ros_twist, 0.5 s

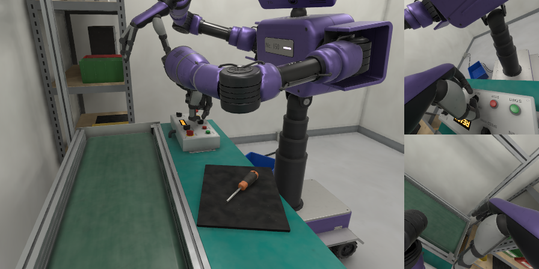R 753 -134 416, 0 0 -100, 100 0 0, 168, tips 26 -19 216, 37 182 218, 7 183 219, -22 184 213, -49 181 180. L 526 -38 116, -1 0 -100, 75 67 -1, 7, tips 29 -59 195, 30 -108 199, 11 -77 115, -17 -73 102, -39 -71 93. Camera 848 1218 561, -24 -90 -38, -97 25 1

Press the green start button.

right_twist: {linear: {x: 0.000, y: 0.000, z: 0.000}, angular: {x: 0.00, y: 0.00, z: 0.00}}
right_gripper: {position: 0.168}
right_thumb: {thumb_x: 0.000, thumb_y: 0.000, thumb_z: 0.000}
right_index: {index_x: 0.000, index_y: 0.000, index_z: 0.000}
right_middle: {middle_x: 0.000, middle_y: 0.000, middle_z: 0.000}
right_ring: {ring_x: 0.000, ring_y: 0.000, ring_z: 0.000}
right_little: {little_x: 0.000, little_y: 0.000, little_z: 0.000}
left_twist: {linear: {x: 0.001, y: 0.018, z: 0.082}, angular: {x: 0.00, y: 0.00, z: 0.27}}
left_gripper: {position: 0.007}
left_thumb: {thumb_x: 0.002, thumb_y: 0.002, thumb_z: 0.002}
left_index: {index_x: 0.000, index_y: 0.000, index_z: 0.000}
left_middle: {middle_x: -0.001, middle_y: 0.000, middle_z: 0.018}
left_ring: {ring_x: 0.000, ring_y: 0.004, ring_z: 0.022}
left_little: {little_x: 0.001, little_y: -0.001, little_z: 0.010}
